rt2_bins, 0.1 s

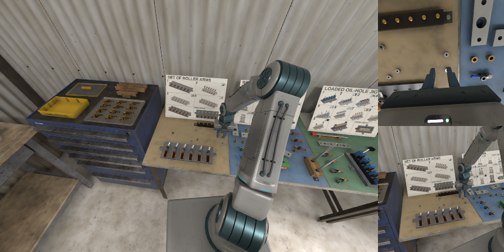R 533 -95 55, 0 0 -100, -21 -98 0, 29. Base. Head -4 48. Camera 2 144 756, 67 -5 -74, -7 -100 0

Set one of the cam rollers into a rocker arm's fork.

0 133 123 123 129 129 128 189 128 128 128 128 128
